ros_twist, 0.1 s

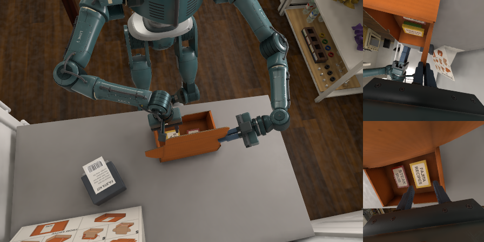R 498 -107 113, 13 14 -98, -5 -99 -15, 49. L 588 59 173, -6 -91 -42, 100 -7 1, 5. Base. Camera 814 -226 1035, -35 18 -92, 27 96 8

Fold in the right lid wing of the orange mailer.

right_twist: {linear: {x: -0.008, y: -0.136, z: 0.059}, angular: {x: 0.60, y: -0.16, z: 0.06}}
right_gripper: {position: 0.030}
left_twist: {linear: {x: 0.000, y: 0.000, z: 0.000}, angular: {x: 0.00, y: 0.00, z: 0.00}}
left_gripper: {position: 0.000}
cmd_vel: {linear: {x: 0.000, y: 0.000}, angular: {z: 0.00}}
